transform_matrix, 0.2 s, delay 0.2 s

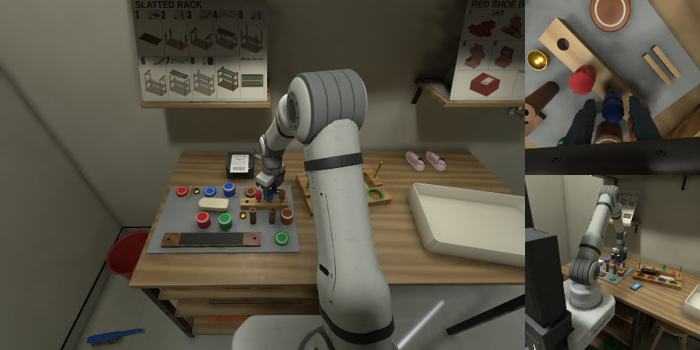R 575 120 87, 0 0 -100, 79 -62 0, 38. Base. Head 0 44. Camera 6 150 733, 72 0 -69, 0 -100 0
matrix: 0.617 0.787 -0.005 0.575 0.787 -0.617 -0.001 0.120 -0.004 -0.003 -1.000 0.087; gripper: 0.038
base: 0.000 0.000 0.000
head: 0.000 0.767

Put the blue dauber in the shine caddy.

matrix: 0.614 0.789 -0.004 0.575 0.789 -0.614 0.000 0.120 -0.003 -0.003 -1.000 0.082
